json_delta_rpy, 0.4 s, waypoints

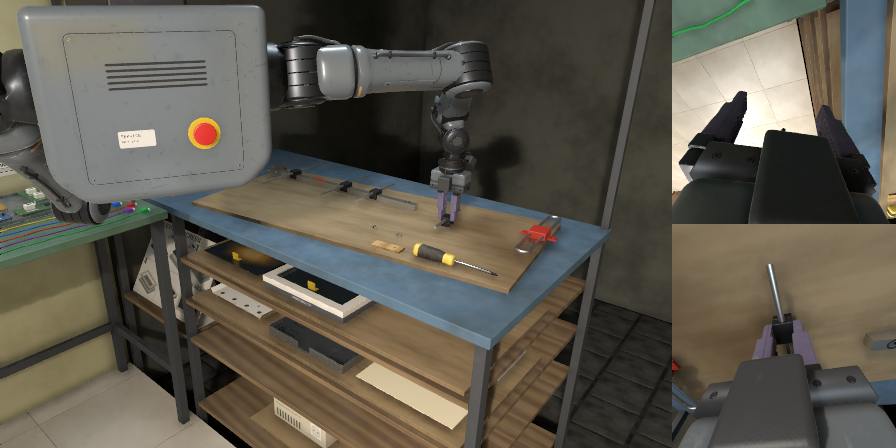R 253 -721 43, 0 0 -100, 83 55 0, 25. L 568 13 91, 0 0 -100, 0 -100 0, 94. Base. Camera -904 48 568, 86 -33 -38, -36 -93 0

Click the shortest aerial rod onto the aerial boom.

{"right": {"position": {"x": 11.1, "y": 2.7, "z": 37.5}, "rotation": {"roll": -0.1, "pitch": -0.1, "yaw": 0.0}, "grip": 0.00}, "left": {"position": {"x": 0.0, "y": 0.0, "z": -0.3}}, "base": {"forward": 0.5, "left": 0.3, "turn_left": 0.0}}
